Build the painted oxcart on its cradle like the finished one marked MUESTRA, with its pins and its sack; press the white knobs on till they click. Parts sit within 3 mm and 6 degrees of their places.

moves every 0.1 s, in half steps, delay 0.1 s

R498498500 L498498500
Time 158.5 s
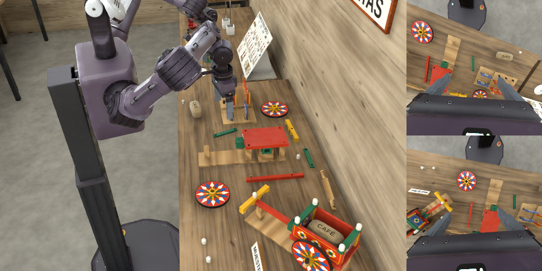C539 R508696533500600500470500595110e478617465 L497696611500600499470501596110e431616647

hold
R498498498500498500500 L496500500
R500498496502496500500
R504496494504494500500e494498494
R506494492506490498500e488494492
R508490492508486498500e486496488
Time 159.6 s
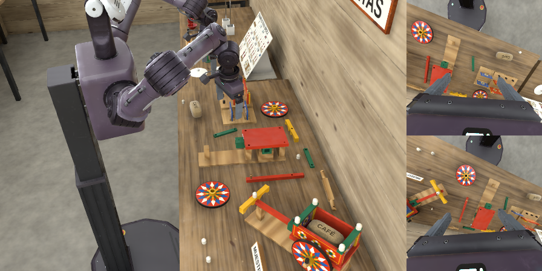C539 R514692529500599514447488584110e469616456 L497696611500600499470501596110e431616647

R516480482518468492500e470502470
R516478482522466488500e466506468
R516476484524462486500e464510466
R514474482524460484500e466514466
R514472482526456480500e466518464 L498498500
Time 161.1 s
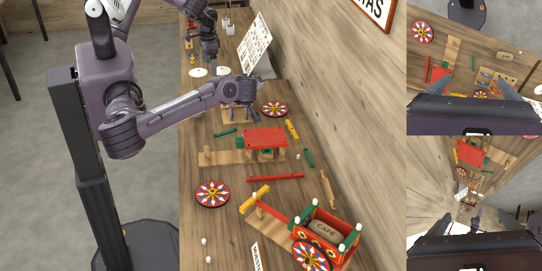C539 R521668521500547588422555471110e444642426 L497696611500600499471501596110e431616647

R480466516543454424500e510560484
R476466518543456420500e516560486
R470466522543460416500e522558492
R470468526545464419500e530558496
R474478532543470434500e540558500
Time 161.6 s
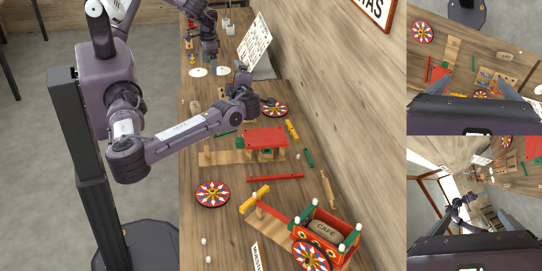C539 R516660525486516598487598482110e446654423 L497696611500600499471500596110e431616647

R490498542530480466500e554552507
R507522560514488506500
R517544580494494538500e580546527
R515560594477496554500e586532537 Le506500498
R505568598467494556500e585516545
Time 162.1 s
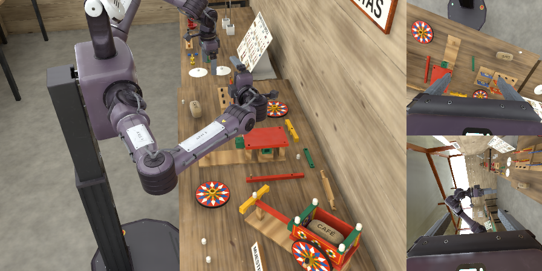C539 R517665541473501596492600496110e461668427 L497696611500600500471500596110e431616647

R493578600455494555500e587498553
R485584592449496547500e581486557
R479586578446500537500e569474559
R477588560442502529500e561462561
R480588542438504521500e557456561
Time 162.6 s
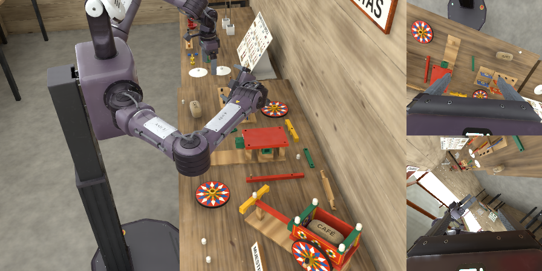C539 R514690566463533587451572451110e486665444 L497696611500600500470500596110e431617647

R484586524438508515500e547452563
R492582508438510509500e539442562
R502574490438512503500e531438560
R510564474440516497500e523444560
R518554462444518493500e515442556
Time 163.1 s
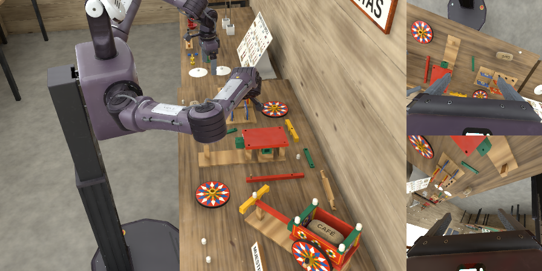C539 R514712566467574559439531427110e495650459 L497696611500600499470500596110e431616647

R523544454446518491500e509440552
R529532448450518487500e505446552
R533520444454520485500e499450546
R535510444460520486500e496454542
R533502446464518486500e496458538
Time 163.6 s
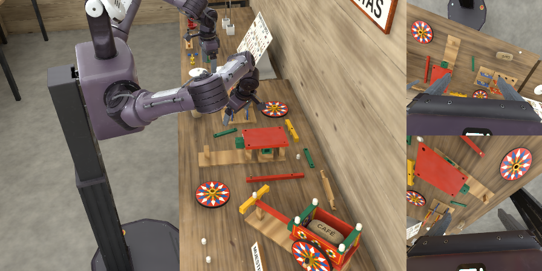C539 R522721552484596525427506431110e495636471 L497696611500600499470501596110e431617647

R529496450470516486500e494464534
R527492454474512486500e494470530
R522490460478512488500e494476528
R516490470484510490500e496482522
R510492478488506492500e498488518
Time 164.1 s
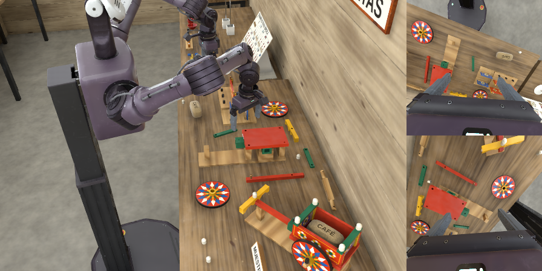C539 R530719541498600504420500441110e493628476 L497696611500600499470501596110e431617647

R506494486492504496500
hold
hold
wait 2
R496498500
R494498500
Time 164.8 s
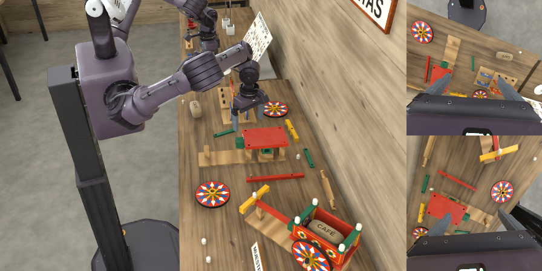C539 R531718539500600500419500442110e492627478 L497696611500600499471501596110e431616647

hold
hold
hold
B503501498
B509502494
B517504489
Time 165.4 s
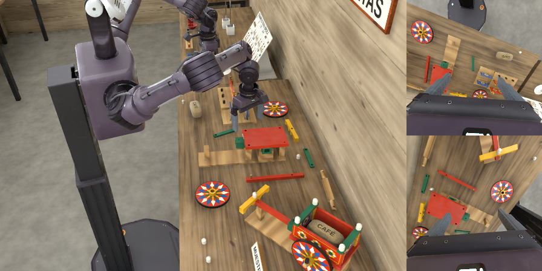C539 R531718539500600500418500442110e493627478 L497696611500600500471501596110e433616648

B524505484
B531507479
B537508475
B541509472
B544509470
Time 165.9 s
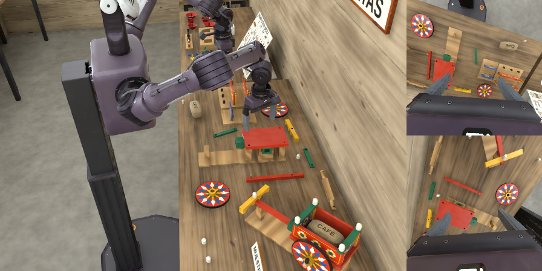C539 R545718537499600500414500449110e503627479 L517697611500600499478501598110e458617653

R494496498 B545509469
B544509470
B542509471
B540508473
B535508476
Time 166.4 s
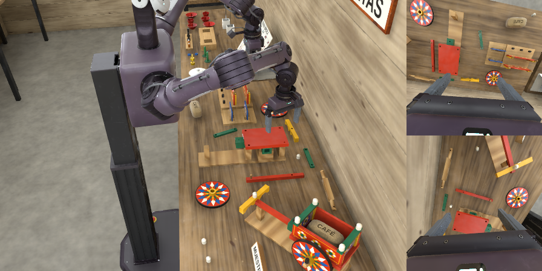C539 R563718532499600500409500458110e514627478 L543696609500600499489501599110e485616657

B529507480
B523505485
B516503490
B507502495
hold
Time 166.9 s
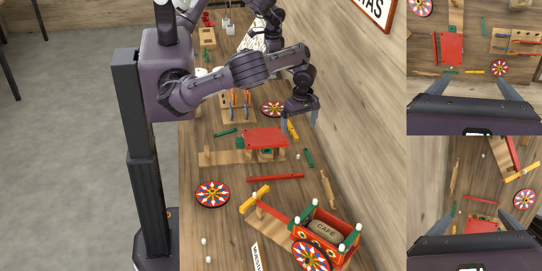C539 R576718528500600500407500464110e522627477 L561696606500600499495501600110e506616658

hold
hold
hold
hold
hold
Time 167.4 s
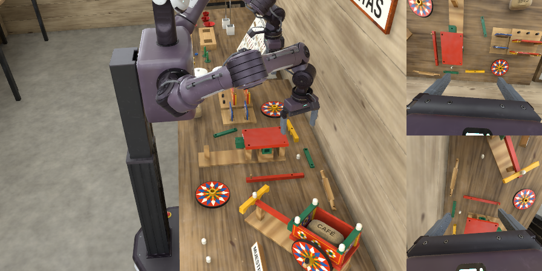C539 R575718528500600500407500464110e523627478 L560696606500600499496501600110e506616658

hold
hold
R502514492500502500500 L498516512500514504500
R514534480500506500489 L502538524500528508500
R528560466500512500500e524542492 L508562540502546514500
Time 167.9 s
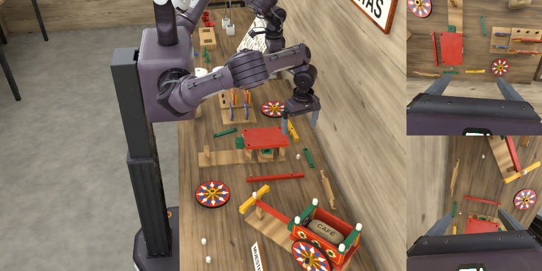C539 R576719527500600500406500465110e523627478 L561698607499600500500500600110e507617658

R539580456500516500463e530560488 L513578554504560518460
R543590450500518500500e530574486 L513586558508566518460
R543590446500518498500e528572492 L511586560510568518460
R539588446500518498500e526574496 L509584562512568516500
R539588448500518498500e524576500 L511584564514568514500e546538465
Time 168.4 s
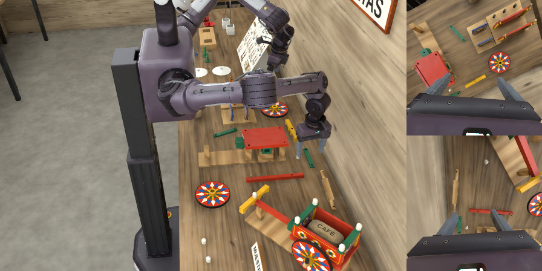C539 R588743514499600500402499481073e531647474 L565721623483598511558501582105e517623651

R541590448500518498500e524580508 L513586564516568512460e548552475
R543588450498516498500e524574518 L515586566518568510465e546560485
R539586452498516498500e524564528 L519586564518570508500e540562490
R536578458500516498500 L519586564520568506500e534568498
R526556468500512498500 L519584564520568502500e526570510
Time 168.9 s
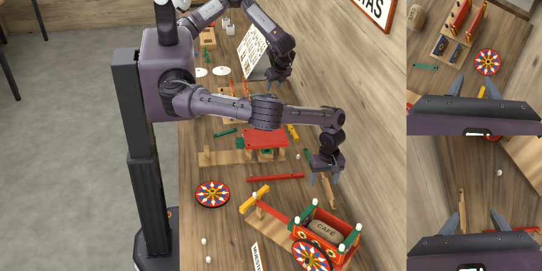C539 R599768500499600500400499497073e537666479 L570746640488592536596500530048e528639648

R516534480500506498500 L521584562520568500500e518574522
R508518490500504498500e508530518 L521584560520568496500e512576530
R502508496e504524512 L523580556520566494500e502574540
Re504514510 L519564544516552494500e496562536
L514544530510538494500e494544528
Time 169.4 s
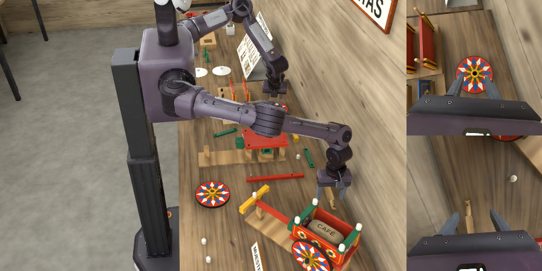C539 R603776495500600500400500502073e537671481 L576767655514584552596501473048e530654655

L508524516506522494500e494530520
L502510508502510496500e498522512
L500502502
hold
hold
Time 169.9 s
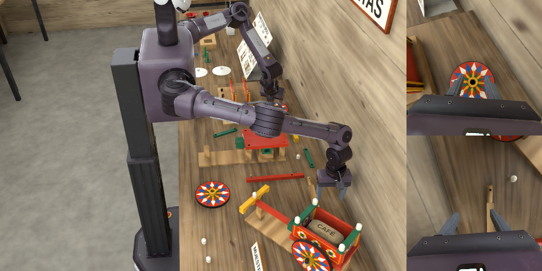C539 R604776495500600500400500502073e537672481 L578774660527581552589500455048e528661660

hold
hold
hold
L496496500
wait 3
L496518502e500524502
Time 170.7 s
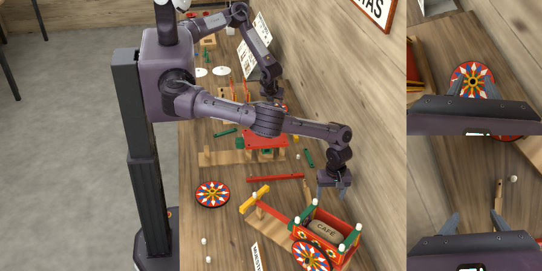C539 R604776496500600500400500502073e537672481 L578774660527581552589500455048e528660661

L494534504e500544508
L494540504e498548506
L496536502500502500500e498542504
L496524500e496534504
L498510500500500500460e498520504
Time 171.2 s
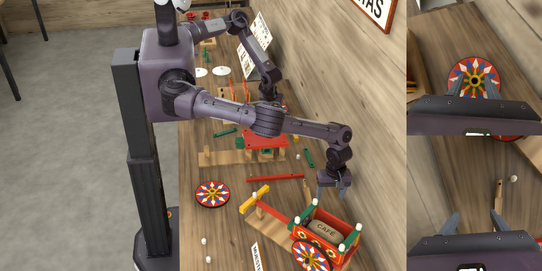C539 R604776496500600500400500502073e537671481 L577783661527581552589500454048e527671663

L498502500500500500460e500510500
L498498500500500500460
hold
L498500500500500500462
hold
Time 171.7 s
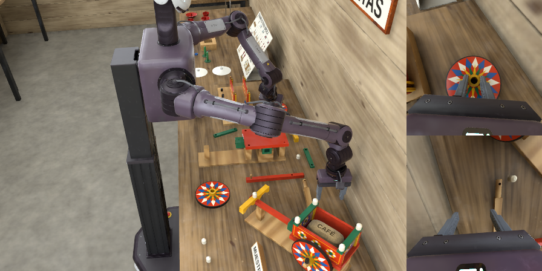C539 R604776495500600500400500502073e538671481 L577783661526581552589500455027e526672664

R496494500 L498496500
R496476500 L498480498e496500508
R494454506500500500463 L500460488496498502500e490496518
R478440536 L509446452482492508500
R461440564500492500500 L517440412468488514500
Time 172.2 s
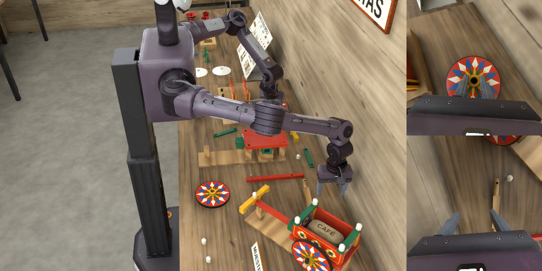C539 R602768499500600500400500502073e536666478 L578776656523585548590500457027e525670666

R465462556500468500500 L521438392460486518500
R478488534500444500500 L523440386458484520500
R486500524500432502500e506498508 L525440384456484517500e520484464
R488500522500430502500e508486520 L525440386456486515500e522466460
R486498522500430500500e508480520 L525436388456486513500e521460456
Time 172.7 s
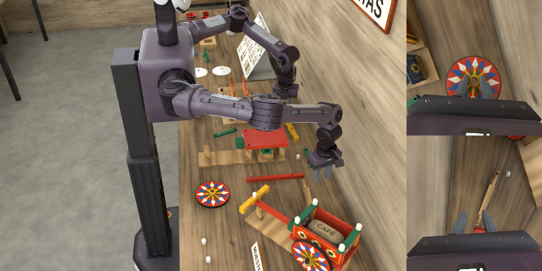C539 R596764509500600500411500454036e536661478 L585760626504599512595500470027e529663659

R486496522500430498500e506494512 L521438394460486512500e516476462
R484498520500430500500e506502510 L515450416468488508500e512494470
R486500520500430500500e506500512 L511466442476492506500
R488500522500430500500e506506510 L506482468486496504500
R486500522500430500500 L502492488494498502500
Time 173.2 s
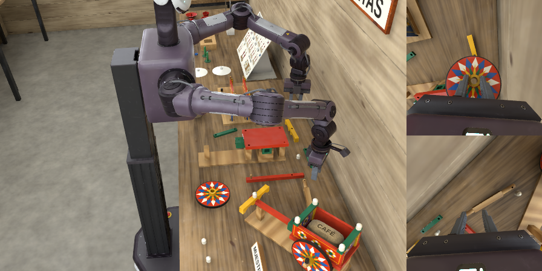C539 R593763515500600500460500408036e536659479 L590749606497599486598500479027e531660654

R486504520500430500500 L500496498
R486504520500430500500e506502512
R486504522500430500500e508506516 L496498500
R486506520500430500500e508506516
R490508518500430498500e506512510
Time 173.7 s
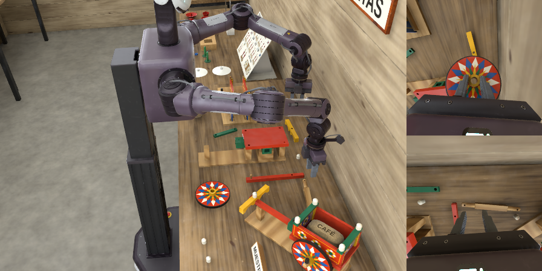C539 R590765520500600500526500403036e537659481 L590749605496599485598500479027e532660653

R490512516500430498500
R490516512500432500500e508510516
R492518510500430500500e508512516
R494520506500430500500e506518510
R496520502500430500500e506522510
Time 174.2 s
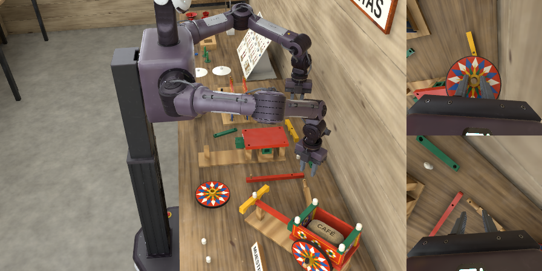C539 R588770524500600500580500440036e538661483 L590749605496599485598500479027e532660653

R498522498500432500500e506522510
R498522500500434500500e508520508
R498516500500446500500
R498510500500462500500
R498504500500478498500
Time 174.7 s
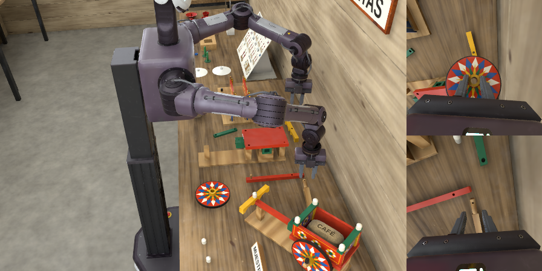C539 R588775523500600500600500491036e539664484 L591749605496599485598500479027e532659653

R498500500500490498500
hold
hold
hold
hold
R496520502
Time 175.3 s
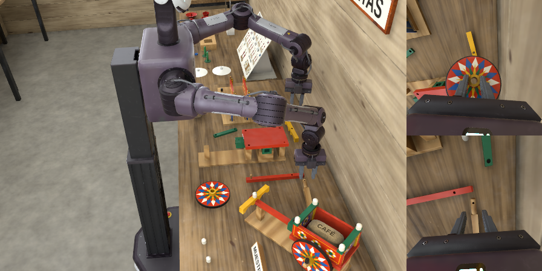C539 R588776523500600500600500495036e539664484 L591749605496599485598500479027e532659653

R496540504
R496548504
R498542502500500500500
R496528500
R496512500500500500464
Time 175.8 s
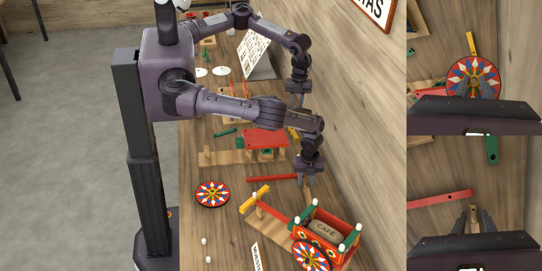C539 R588786524500600500600500495036e540670487 L591749605496599485598500479027e532659653

hold
R496500500
hold
hold
hold
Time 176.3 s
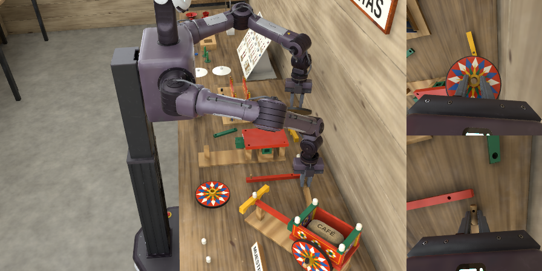C539 R588787524500600500600500495014e540672488 L590749605496599485598500479027e532659653

R498494500
R498476498
R496452494500502500500
R496426488500518500500
R496414484500536500500
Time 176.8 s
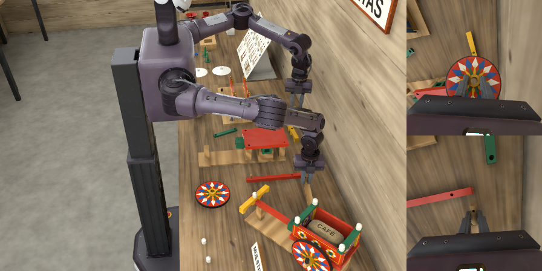C539 R588778523500600500599500489014e539666483 L591749605496599485598501479027e532659653

R496424484500554500500
R496444486500564502500
R496452488500568502500
R498454486498570500500
R498456480498570500500
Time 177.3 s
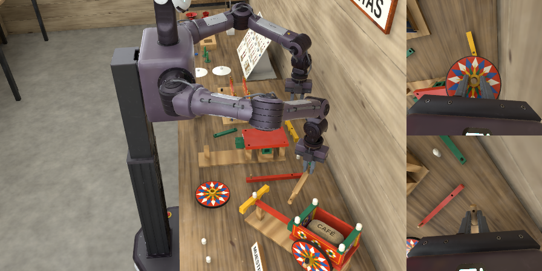C539 R588761519500600500576500435014e535661476 L591749605496599485598501479027e532659653

R494458476500568500500
R494466470500568500500
R494476462500568500500e488500482
R495488454500568500500e486490482
R495494450500564500500e488488486
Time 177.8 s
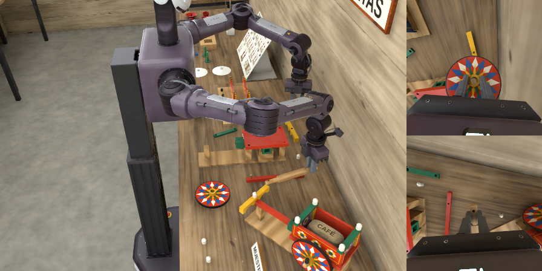C539 R587754509500600500521500402014e530659468 L590749605496599485598500479027e532660653

R493496448500542500500
R493498450498520500500
R494498464
R496498484
R498498496500500500500
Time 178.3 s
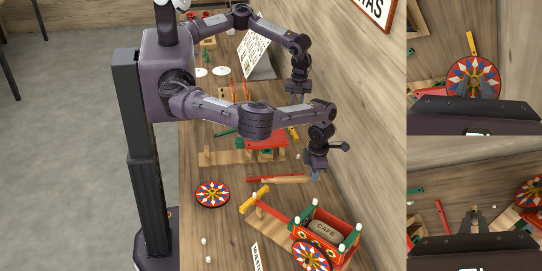C539 R586754498500600500500500400014e526659463 L590748605496599485598500479027e532660653

hold
hold
hold
hold
B495504500
B485512500
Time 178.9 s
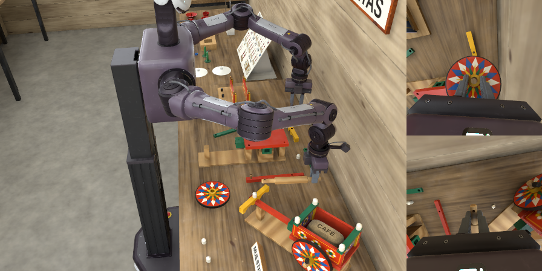C539 R587754498500600500500500400014e526659463 L590749605496599485598501479027e532660653

L492496506498500498500 B475520500
B467527501
B459533502
B454538501
B452539501
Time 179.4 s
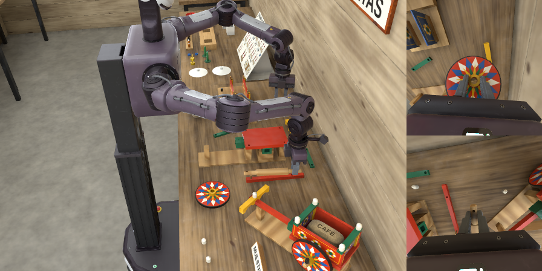C539 R569753512500600500500500400014e511659474 L572748619497599485598500479027e515660667

L500500498 B452539501
B454537501
B458534501
B465529501
B473523501
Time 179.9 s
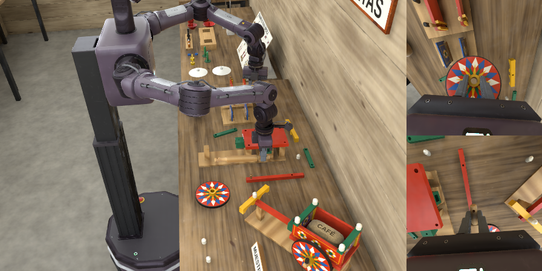C539 R541753533500600500501500400014e481659497 L544748640497599484598499480027e485660688

B482515500
B492506500
hold
hold
hold
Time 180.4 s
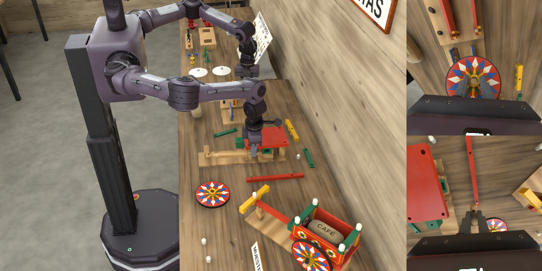C539 R537754536500600500501500400014e477659501 L540749643497599485598500480027e480660691

L492494504500500500500
L492494506
hold
hold
hold
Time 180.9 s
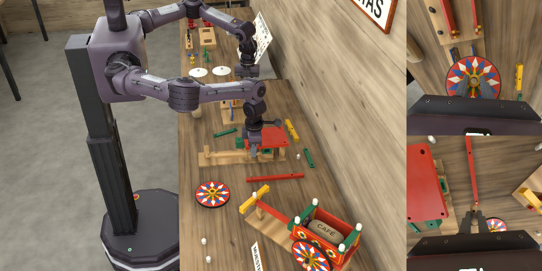C539 R536753536500600500501500400014e476659500 L539748643497599485598500480027e480660691

hold
R504498490500514500500 L502494478486496502500
R512496478500530500500 L509490450470490506500
R522496462500548500500 L517486420454484507500
R533498450500562500500 L525482394440480507500
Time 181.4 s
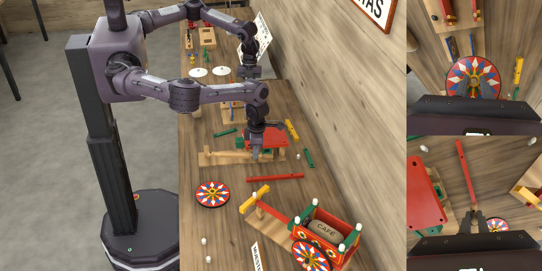C539 R539754533500600500485500401014e476659500 L542747635495595470599500485027e480662691

R537500444500568500500 L529480386432478505500
R537500444500570500500 L529478392432478503500
R535498444498570498500 L525478416444482501500
R533500446498570498500 L517480440460488500500
R533506446500568500500 L506486466476492498500
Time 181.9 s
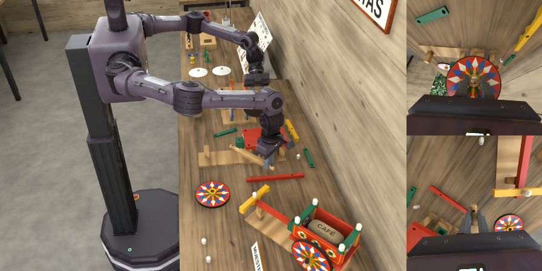C539 R551754515500600500423500437014e480664504 L550742607502563422600501504027e479681692

R531518450500568500500 L500494484488496498500
R522534466498568500500
R510548484498564500500
R500550502500546498500
R496544514500524498500
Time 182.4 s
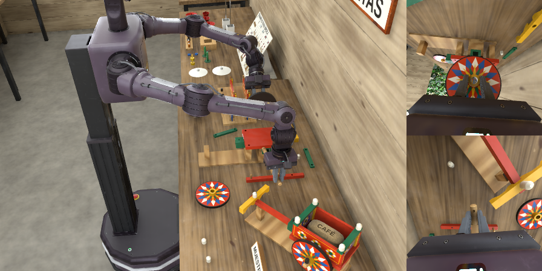C539 R557765508500600500400500490014e485674514 L551742605504559419600500505027e478684692

R492528514500510500500
R492512510
L498498502
hold
hold
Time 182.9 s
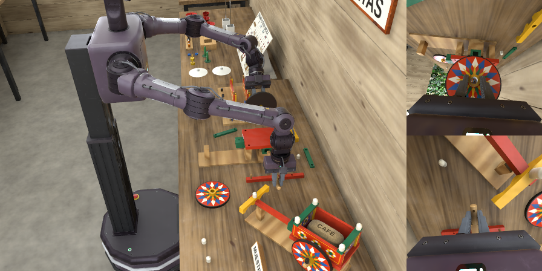C539 R557769509500600500400500495014e486677516 L551742605504559419600500505027e478684692

hold
hold
hold
R490496506 L494496504
hold
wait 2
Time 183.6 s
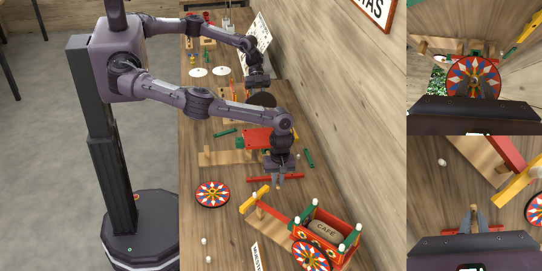C539 R557769509500600500400500494014e485676515 L551741605504559419600500505027e478684693

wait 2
R492496502
hold
L496498502
hold
R494496504
R494498508
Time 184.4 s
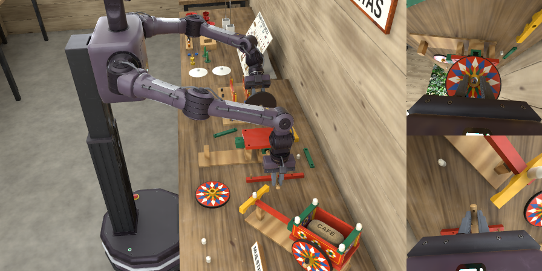C539 R556769509500600500400500494014e485676514 L551742605504559419600500505027e478684693

R492498512498500498500
R492498514
R492496512
R492496512
R494498514
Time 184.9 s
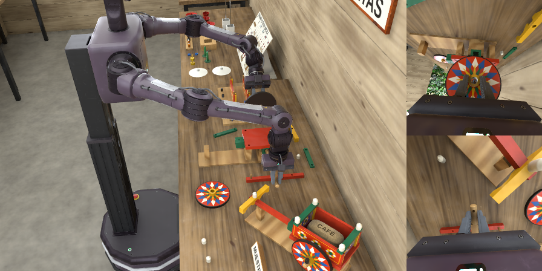C539 R556769512501600499400501494014e484676513 L551742605504559419600500505027e478684693

R494498514
R494498514
R494496512
R494498512
R494498512
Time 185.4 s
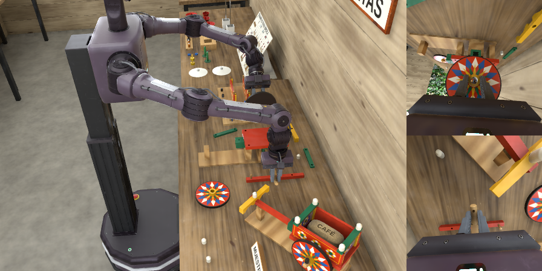C539 R556769515500600500400500494014e484676512 L551742605504559419600500505027e478684693

R494498514
R494496512
R494496512
R496498512
R496498514
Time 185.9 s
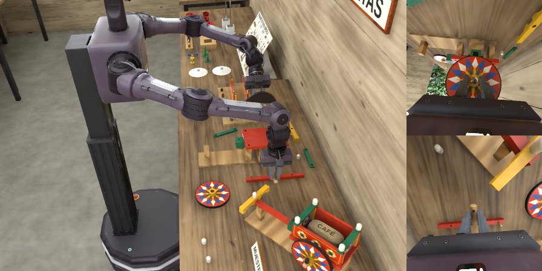C539 R555769518500600499400500494014e484676513 L551742605504559419600500505027e478684693

R494498514
R494496512
R494496510
R496498512
R496498512
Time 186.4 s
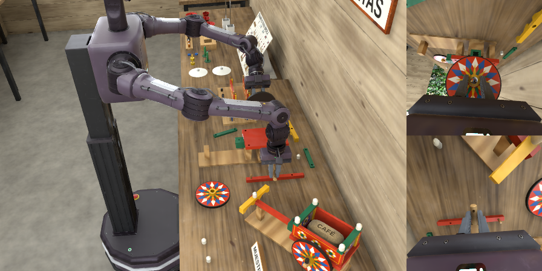C539 R555769521500600499400500494014e485676513 L551742605504559419600500505027e478684693

R494498514
R494496514
R494498512
R496498512e512496518
R496498512
